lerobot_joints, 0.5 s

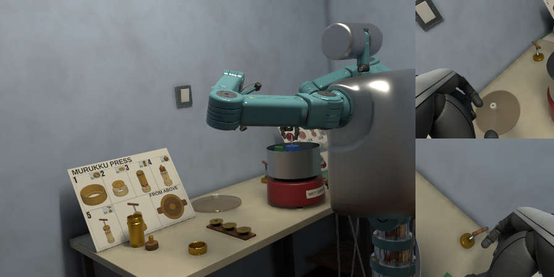R joints 125 43 -117 114 66 -64 80, 539 -185 239, 1 0 -100, 100 -3 1, 30, tips 15 16 125, 15 78 125, 6 44 74. L joints 114 71 -85 125 91 -66 48, 450 217 327, -7 -25 -97, -97 25 0, 25, tips 16 -19 106, 16 -75 108, 6 -43 74. Torso joints 285. Base. Camera -634 1283 528, 76 -64 -14, -65 -75 -10
{"right_j1.pos": 124.8, "right_j2.pos": 43.2, "right_j3.pos": -117.3, "right_j4.pos": 114.2, "right_j5.pos": 65.6, "right_j6.pos": -63.8, "right_j7.pos": 80.4, "right_grip.pos": 31, "right_thumb_x.pos": 15.5, "right_thumb_y.pos": 16.2, "right_thumb_z.pos": 124.5, "right_index_x.pos": 15.3, "right_index_y.pos": 78.2, "right_index_z.pos": 125.4, "right_middle_x.pos": 6.1, "right_middle_y.pos": 43.6, "right_middle_z.pos": 74.0, "left_j1.pos": 114.2, "left_j2.pos": 70.7, "left_j3.pos": -85.5, "left_j4.pos": 124.9, "left_j5.pos": 90.6, "left_j6.pos": -66.2, "left_j7.pos": 48.0, "left_grip.pos": 26, "left_thumb_x.pos": 15.8, "left_thumb_y.pos": -19.1, "left_thumb_z.pos": 106.2, "left_index_x.pos": 16.3, "left_index_y.pos": -74.6, "left_index_z.pos": 107.8, "left_middle_x.pos": 6.1, "left_middle_y.pos": -43.3, "left_middle_z.pos": 73.9, "t1.pos": 285.5, "forward.pos": 0.0, "left.pos": 0.0, "turn_left.pos": 0.0}

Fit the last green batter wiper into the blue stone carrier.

{"right_j1.pos": 115.0, "right_j2.pos": 51.9, "right_j3.pos": -123.6, "right_j4.pos": 106.8, "right_j5.pos": 55.1, "right_j6.pos": -51.2, "right_j7.pos": 75.0, "right_grip.pos": 31, "right_thumb_x.pos": 15.6, "right_thumb_y.pos": 16.2, "right_thumb_z.pos": 124.5, "right_index_x.pos": 15.4, "right_index_y.pos": 78.7, "right_index_z.pos": 125.4, "right_middle_x.pos": 6.1, "right_middle_y.pos": 43.6, "right_middle_z.pos": 74.0, "left_j1.pos": 114.5, "left_j2.pos": 70.6, "left_j3.pos": -85.3, "left_j4.pos": 124.8, "left_j5.pos": 90.8, "left_j6.pos": -66.5, "left_j7.pos": 48.0, "left_grip.pos": 26, "left_thumb_x.pos": 15.8, "left_thumb_y.pos": -19.2, "left_thumb_z.pos": 106.2, "left_index_x.pos": 16.2, "left_index_y.pos": -74.6, "left_index_z.pos": 107.8, "left_middle_x.pos": 6.1, "left_middle_y.pos": -43.4, "left_middle_z.pos": 74.0, "t1.pos": 283.7, "forward.pos": 0.0, "left.pos": 0.0, "turn_left.pos": 0.0}
